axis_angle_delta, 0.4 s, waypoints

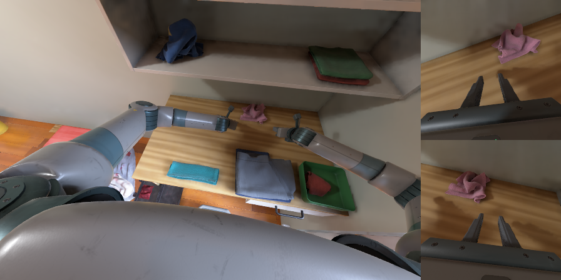R 688 -309 899, 69 6 -72, 9 -100 0, 42. L 732 -15 864, 69 -20 -69, -28 -96 0, 42. Base. Head 10 58. Camera 124 10 1583, 52 9 -85, 17 -98 0

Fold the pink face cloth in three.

right position: 0.0 0.0 -0.1; rotation: -0.42 0.90 0.11 0.1
left position: 7.5 -7.8 -2.5; rotation: -0.23 0.15 0.96 10.7
base: 0.0 0.0 0.0
